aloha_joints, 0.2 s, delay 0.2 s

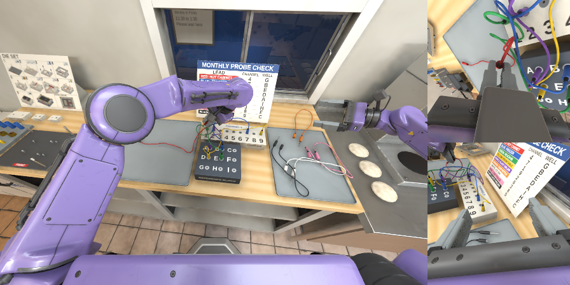R joints 131 83 42 82 10 -70 96, 566 -414 224, 52 81 -28, 85 -46 25, 94. L joints 122 -13 45 61 -32 -103 44, 584 26 160, 24 50 -83, -64 -57 -52, 11. Torso joints 826. Base. Head 0 52. Camera 126 -1 595, 62 0 -78, 0 -100 0
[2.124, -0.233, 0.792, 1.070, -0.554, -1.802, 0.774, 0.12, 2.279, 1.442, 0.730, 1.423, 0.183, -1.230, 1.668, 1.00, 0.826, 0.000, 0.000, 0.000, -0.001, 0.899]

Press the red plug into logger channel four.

[2.139, -0.158, 0.821, 1.249, -0.841, -1.248, 1.003, 0.00, 2.277, 1.441, 0.730, 1.422, 0.186, -1.231, 1.666, 1.00, 0.826, 0.000, 0.000, 0.000, -0.001, 0.897]
